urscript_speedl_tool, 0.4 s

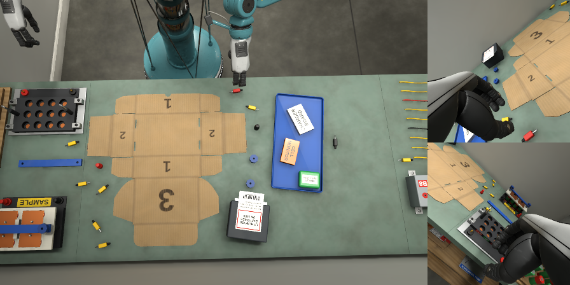R -560 828 554, 0 100 0, 2 0 -100, 30, tips 15 24 125, 21 69 125, 4 69 125. L 69 865 438, -3 100 -3, -18 2 98, 30, tips 15 -24 125, 21 -69 125, 4 -69 125. Base. Camera 1007, 0 97 24, 100 0 0

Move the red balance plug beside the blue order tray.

speedl(in_tool([0.000, 0.000, 0.000, 0.00, 0.00, 0.00]), a=5) # right
rq_move(175) # right
set_thumb([0.000, 0.000, 0.000]) # right
set_index([0.000, 0.000, 0.000]) # right
set_middle([0.000, 0.000, 0.000]) # right
speedl(in_tool([-0.025, 0.005, 0.005, 0.02, -0.04, 0.01]), a=5) # left
rq_move(175) # left
set_thumb([0.000, 0.000, 0.000]) # left
set_index([0.000, 0.000, 0.000]) # left
set_middle([0.000, 0.000, 0.000]) # left
set_base([0.000, 0.000, 0.000])
